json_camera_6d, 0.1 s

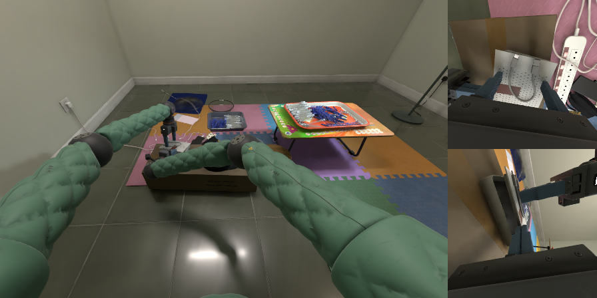R -292 15 1027, 24 -43 87, 7 -89 -46, 1. L -332 -45 1085, -5 87 49, 25 -46 85, 80. Camera 903, 0 -75 -66
{"right": {"position": [-0.292, 0.015, 1.027], "rotation": [-0.968, -0.169, 0.186, 0.067, -0.886, -0.459], "gripper": 0.001}, "left": {"position": [-0.332, -0.045, 1.085], "rotation": [-0.968, -0.165, 0.189, 0.246, -0.460, 0.853], "gripper": 0.080}}

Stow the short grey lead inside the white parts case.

{"right": {"position": [-0.292, 0.015, 1.027], "rotation": [-0.968, -0.171, 0.185, 0.069, -0.887, -0.457], "gripper": 0.000}, "left": {"position": [-0.333, -0.037, 1.089], "rotation": [-0.968, -0.170, 0.185, 0.244, -0.459, 0.854], "gripper": 0.080}}
